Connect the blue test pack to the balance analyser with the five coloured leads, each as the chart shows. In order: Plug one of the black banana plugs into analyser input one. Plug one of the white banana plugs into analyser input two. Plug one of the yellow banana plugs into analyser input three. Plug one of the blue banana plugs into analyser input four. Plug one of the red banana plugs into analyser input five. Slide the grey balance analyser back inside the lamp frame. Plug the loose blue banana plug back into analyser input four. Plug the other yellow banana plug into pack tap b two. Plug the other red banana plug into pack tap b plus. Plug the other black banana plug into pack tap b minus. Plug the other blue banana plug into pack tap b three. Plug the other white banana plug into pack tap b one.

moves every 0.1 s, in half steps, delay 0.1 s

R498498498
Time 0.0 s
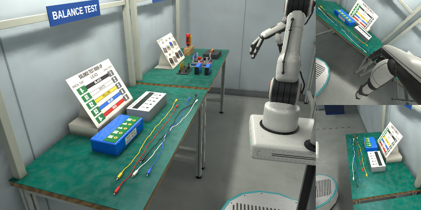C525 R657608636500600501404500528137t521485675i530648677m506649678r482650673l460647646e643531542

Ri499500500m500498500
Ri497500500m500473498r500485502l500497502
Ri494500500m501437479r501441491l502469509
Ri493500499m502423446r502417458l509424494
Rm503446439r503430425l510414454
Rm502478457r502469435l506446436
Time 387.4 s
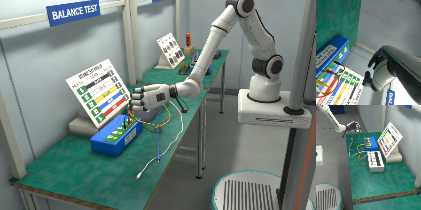C525 R462629545421521557441499419007t524547654i525587657m509562605r486557594l470556585e588527558

hold
hold
hold
hold
hold
R515498490489498496500
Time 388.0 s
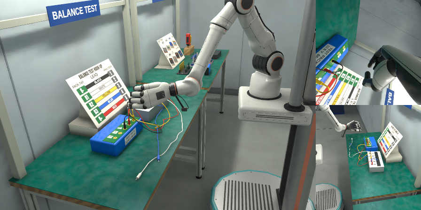C525 R462628545421520557441499419007t524547654i525587657m509562605r486557594l470556585e587526558

R529500477478498491500
R534500472470498491500
R530500475464498488500
R530502475459500484500
R532504475457502483500
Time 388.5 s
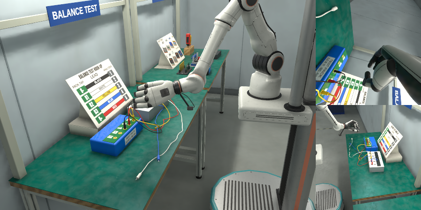C525 R469630538422541548442484420007t524547654i525587657m509562605r486557594l470556585e594521560

R536514472454504479500
R534522474453506475500
R531530481453510473500
R530536485453512471500
R526542488454514469500
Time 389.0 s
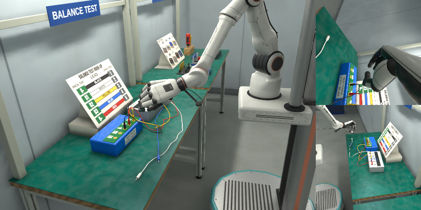C525 R478638530437573528431465436007t524547654i525587657m509562605r486557594l470556585e598519562

R523544490456518469500
R521546493456522469500
R521546493460522468500
R517548493462524468500
R515550495464526467500
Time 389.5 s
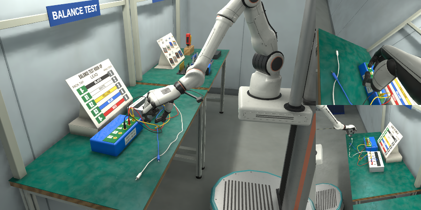C525 R485652525466594502412469464007t524547654i525587657m509562605r486557594l470556585e594521562

R515546495469526469500
R513542494473526472500
R511540494478524475500
R509542494482522477500
R507550493487516480500
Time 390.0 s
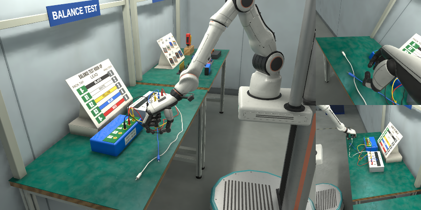C525 R490666522491598482401489493007t524547654i525587657m509562605r486557594l470556585e586525561

R502556489493510485500
R502554489498504490500
R502540489499500496500
R501520496500498498500
R502504502
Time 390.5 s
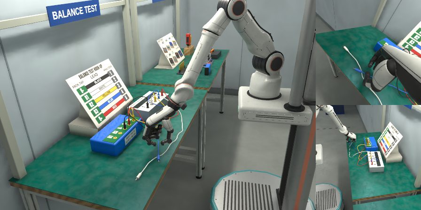C525 R491679519501597477400501500007t524547654i525587657m509562605r486557594l470556585e578532557

R503498504
R502498502500500502500
hold
hold
R501508484
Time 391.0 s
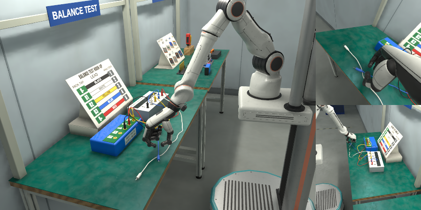C525 R490679519501597478400500499007t524547654i525587657m509562605r486557594l470556585e578532557

R500518465
R499526454500498500500
R497526454500496502500
R499528466
R501528480
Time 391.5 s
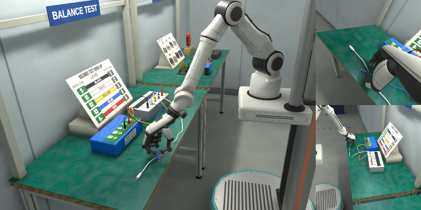C525 R490686509501598478400500497007t524547654i525587657m509562605r486557594l470556585e574538551

R502524489
R504518497
R502510502
hold
hold
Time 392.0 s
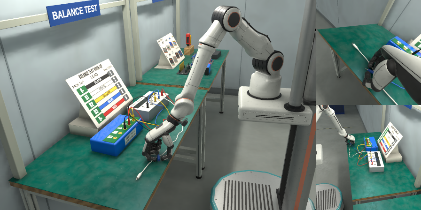C525 R489691507500597478400500497006t524547654i525587656m509562605r486557594l470556585e571542549

R503500506
R502500512
R503500516
R503500520
R503500520t501499501
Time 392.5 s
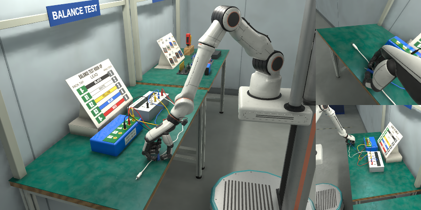C525 R489691509500597478400499497006t524547654i525587656m509562605r486557594l470556585e571541550

R503500520
R503500518t500499501
R503500516
R502500512
hold
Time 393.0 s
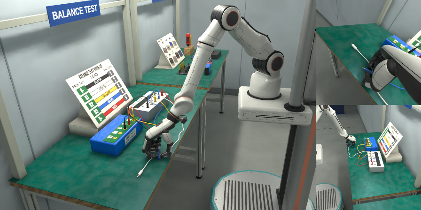C525 R489691513500597478400500497007t525547655i525587657m509562605r486557594l470556585e571541552

R503502504t499499500
Rt498499500
Ri499501500
hold
hold
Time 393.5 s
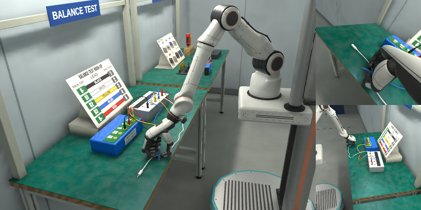C525 R489691513500597478400500497007t524546654i525587656m509562605r486557594l470556585e571541552

R503498504t499499501
R503494504
R505494507
R508496509
R506498509t501501499i500499500
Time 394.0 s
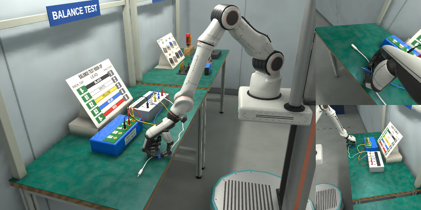C525 R490690514500597478400500497008t524546655i525588657m509562605r486557594l470556585e571540553

R503500508
R503504506
R505506503
R505506503
hold
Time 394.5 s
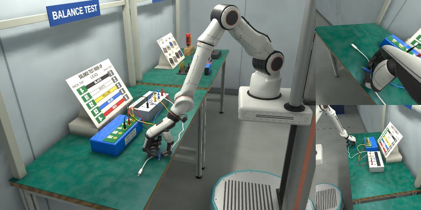C525 R490691514500597478400499497007t524546654i525587656m509562605r486557594l470556585e571540553

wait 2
Rt500502501i500498501
Rt500504501i500496501
R505502503t500504500i500495500
R505502503t500504500i501495500
Rt500498500i501495500
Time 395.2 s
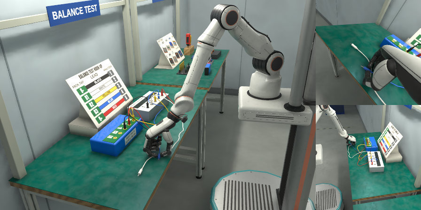C525 R490691515500597478400499497000t525551654i526583657m509562605r486557594l470556585e571540553

Ri501495500
Rt500498500i499500500
R504500501t500504499i500497498m500500499r500500499l500500499
Rt500509497i501494496m500500496r500500496l500500496
Rt501511496i502491495m500500495l501500496
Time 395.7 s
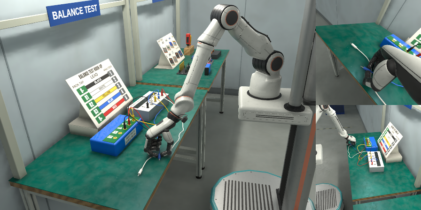C525 R490691515500597478400500497000t525551654i526579656m509562603r486557592l470556583e571540553

R500500500i502491496m500500495r500500496l501501496
Rm500500495r500500496l501501496
Rt501508497i501493497m500500496r499500496
R502500502t501509497i501491496m500500496r499501496l500501497
Rm500500496r500501496l500501497
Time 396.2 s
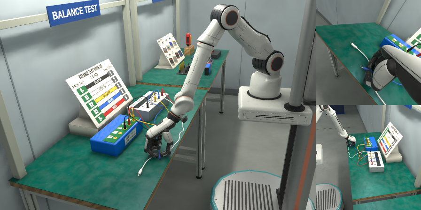C525 R490691515500597478400500497000t525553654i527578656m509562596r486557586l470557577e571540553

Rm500500496r500501496l500501497
Rt501510496m500500496r500501496l500501497
hold
Rm500501497r499502498l500501498
hold
R502500502
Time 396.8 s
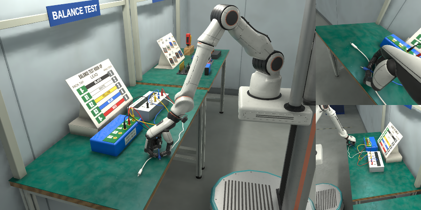C525 R490691515500597478400500497000t524553654i526578656m509563589r486560580l469559573e571540553

Rm500501500r500502499
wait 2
R501482506t501513494i502487493
R502462510499500504500t502514494
R502444512502496510500t502513495i502488494
R504438514508490515500t502508497i502492496m500500499
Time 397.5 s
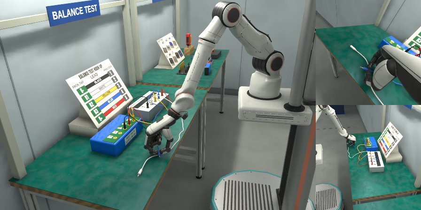C525 R490685516497598478400496496000t524553654i526578656m509564589r486561579l469559572e575536555

R502438512513482518500t502509496i502490495
R502446510518476521500t502511495i502489494
R500448510524474522500t502513494i502488493
R496444511527474526500t502514493i503486492m500500501
R490442516531472529500
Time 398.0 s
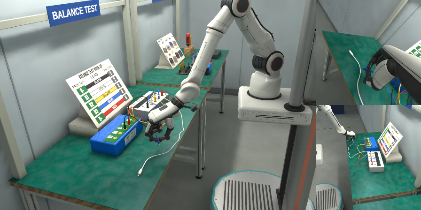C525 R489669520479598494406478473000t524553654i526578656m509564588r486561579l469559572e585527558

R487442518533472531500t502514493
R479440522537474530500
R473446523539476530500
R467450524542478532500
R465454522544480531500
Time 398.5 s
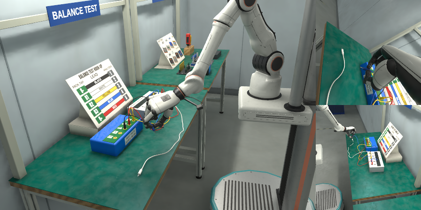C525 R481653527450585519424469443000t524553654i527578656m509564589r486561579l469559572e591523560

R461458521545482529500
R458464519543484528500
R474478514527492516500
R493490507509498507500
R502496502t502513494i501488493
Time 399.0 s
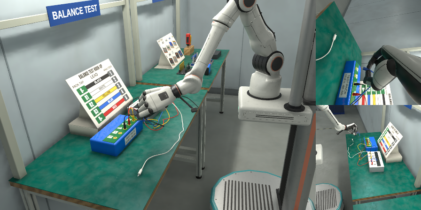C525 R472645532434566535436475427000t524553654i527578656m509564589r486561579l469559572e590524559

Rt502508496i501492496m500501499
Rt502506497i501494497
hold
Rt501507497
hold
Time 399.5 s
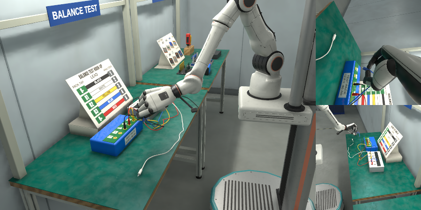C525 R472645532433566535436475427000t525553654i526578657m509565588r486561579l469559572e590524559

hold
hold
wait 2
R481486507520494511500
R458476515540490522500
R450478518546492523500m500499501
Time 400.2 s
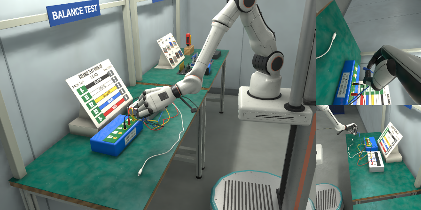C525 R468643533429558540440479423000t525553654i526578657m509565588r486561579l469559572e587525558

R452484518544494521500t501509496i501492496
R454492518539496518500t501510496i501490495
R451498520535498515500t502512495i502489494
R441504526524502512500t502513494i503488493
R436508529514504512500t502514493i503486492
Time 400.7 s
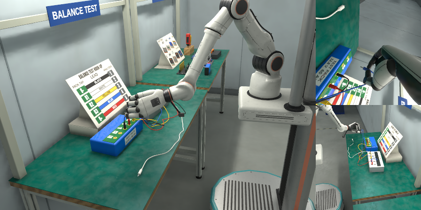C525 R454639539420529553444500417000t524553654i526578657m509564589r486561579l469559572e577533555

R443510525506504509500t502514493
R455508521499504506500
R476502512
R495498505
R504496501500500500500
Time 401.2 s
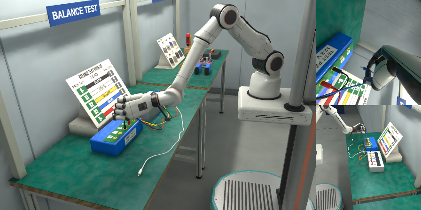C525 R441641544421522557441500419000t524553654i527578656m509564589r486561579l469559572e571540555

Rt501511495i501490494m500500499
R502498502t501506497i500494497
hold
Ri501493497
hold
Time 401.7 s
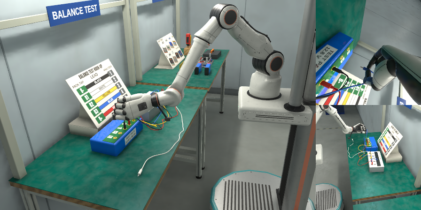C525 R442641544421522557441500419000t524553654i526578657m509564588r486561579l469559572e571540555

hold
hold
hold
hold
hold
R502518502498500502500
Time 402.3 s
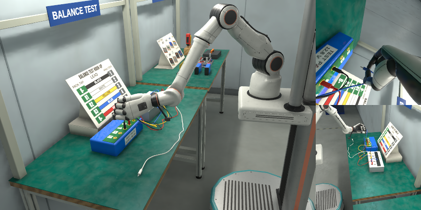C525 R442641544421522557441500419000t525553654i526579657m509564588r486561579l469559572e571540555

R504540501497500505500
R506556501497500505500t501507497i502492496m500500501
R506558501497500507500
R504552501t501509496i502491495
R505544503t501510496i501489494
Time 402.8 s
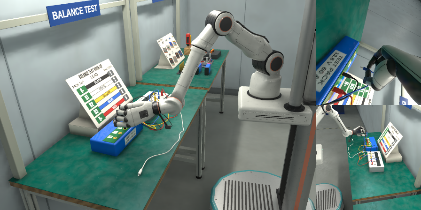C525 R442654544420521557441496419000t525553654i527578657m509564589r486561579l469559572e563550553

R504534501t502512495i502488493
R502522502t501511496i502489494
R502510502t501509496i502491495m500500499
Rt501506497i501493496
hold
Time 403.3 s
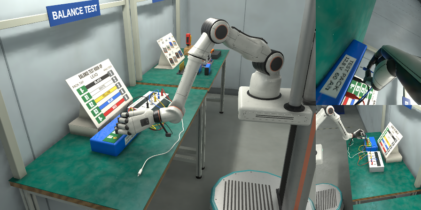C525 R442661544420521557441496419000t524553655i526578657m509564589r486561579l469559572e561554552

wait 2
R502498500
R504498497
R504500499
R502502502
R502504502
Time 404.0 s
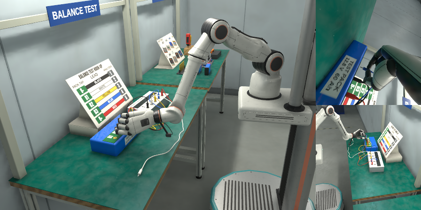C525 R442661544420521557441496419000t524553655i526578657m509564588r486561579l469559572e561554552

R502504502
R502504500
R502504502
Rt501508497m500500501
Rt502509496i502491495
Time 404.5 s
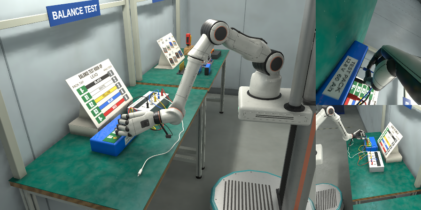C525 R442662544420520557441496419000t524553654i526578657m509564588r486561579l469559572e560555551

Rt502511495i502490494
R502502502t503512494i503488493
Rt503514493i503486492
R502496502t503515493
R505490503
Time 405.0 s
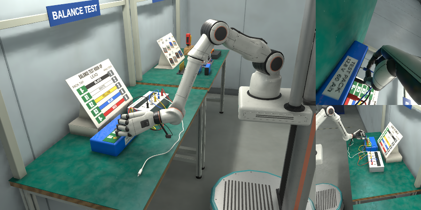C525 R442662544420521557441496419000t524553654i528578657m509564589r486561579l469559572e560555551

R502488502
R502488502t502510495i501489494m500500499
R500494500t502506497i500493496
hold
R500502500
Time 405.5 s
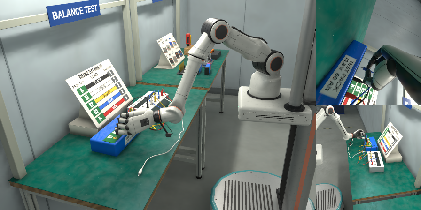C525 R442661544420521557441496419000t524553655i527578657m509564588r486561579l469559572e561554552

R502504500t501507497
R502504502
R502502502
R502504502
R502504500
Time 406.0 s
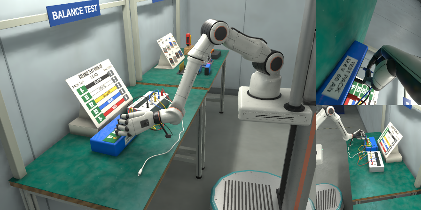C525 R442662544420521557441496419000t524553655i526578657m509564588r486561579l469559572e560555551

hold
hold
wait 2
R502500502m500500501
R502502502t502508496
R503504504t502509496i501491496
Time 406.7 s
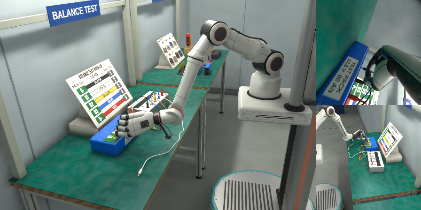C525 R442663544420521557441496419000t524553655i526578657m509564589r486561579l469559572e560556551

R503506504t503511495i502490495
R505506503t503513494i502488493
R504508501t503514493i503486492
R505508503t504516492i503485491
R503508504t504518491i504483490
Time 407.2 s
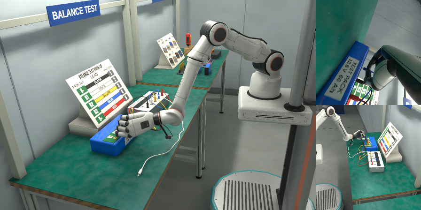C525 R442664544420520557441496419000t523553654i526578657m509564589r486561579l469559572e559557551

R505512503
R507514505
R507516507
R507518507
R505520507
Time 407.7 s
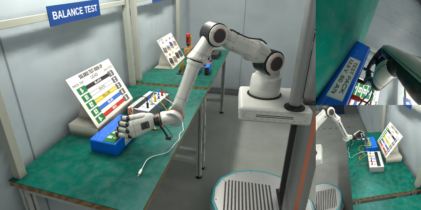C525 R442665544420520556442495419000t523554654i526578657m509564589r486561579l469559572e559558551

R505522505
hold
R505516503
R507514503
R507516505
R507516505500500498500
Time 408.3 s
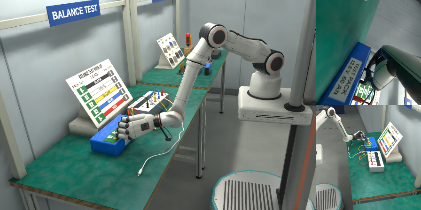C525 R442666544420520557442495419000t522554654i526578657m509564589r486561579l469559572e558559551

hold
hold
R509510505t503509496i502491495
R509504505t501500500i500499500
R509502505t500499500i500501500
R507500505t500498500i500501500
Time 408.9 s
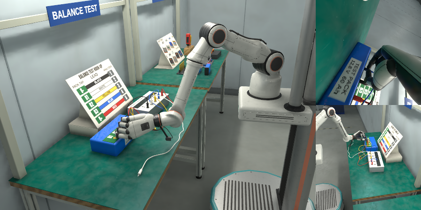C525 R442666544420521556442496419000t522554655i526579658m509564589r486561579l469559572e559558551

R503496504t500497500i500501499
R504492501t500496500i500502499
R519488493500498500500t501494500i499507499m500499506r500498505l501497503
R533482480502496498500t501496500i499508499m500499508l501497505
R548470470502492498500t501497500i499504499m500500508r500497510l501497508
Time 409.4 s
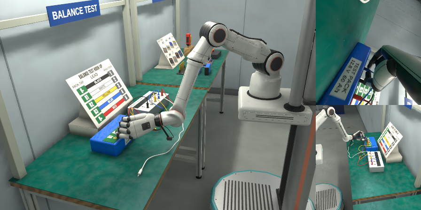C525 R445665543420522556442496418005t523548655i525585657m509563593r486560582l469558574e561555551

R555460463499492496500t501499500m500500508
R554448461493500495500i500498500m500500503r500500505l501499504
R547444462483508493500m499500503r500500503l500500502
R536458462474516488500m499500503r500500503l500500503
R526472463468522487500
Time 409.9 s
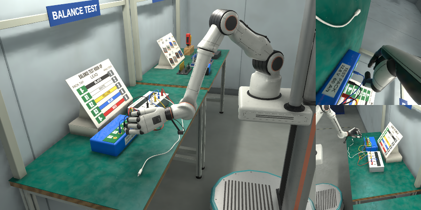C525 R458654533421530553443492418008t524546654i525587657m509562601r486558591l469555582e573541547

R524482460461524486500m500500503r500500502l501500502
R524486460457526485500m500500503
R524488458455526483500
R522492458452526481500
R520498460452528481500
